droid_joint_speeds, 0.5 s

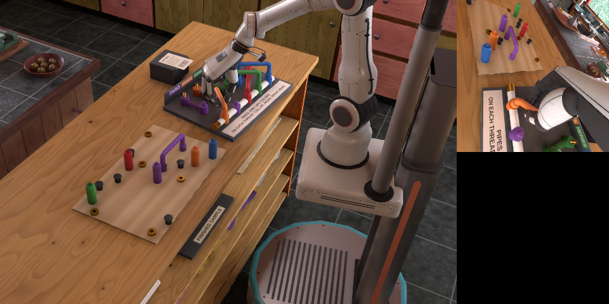R joints 30 5 124 30 49 -104, 502 -131 87, -8 -5 -100, 85 51 -10, 10, tips 21 50 176, 33 81 178, 9 81 177, -15 61 80, -31 60 72. Torso joints 512. Base. Camera 160 1437 1234, 15 -74 -65, -97 -23 5

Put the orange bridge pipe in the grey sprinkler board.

[0.00, -0.01, 0.00, -0.01, 0.01, 0.01, 0.84, -0.007, -0.065, 0.019, 0.005, 0.044, 0.012, 0.001, 0.044, 0.015, -0.001, -0.002, 0.005, -0.001, -0.001, 0.002, 0.000, 0.000, 0.000, 0.000]
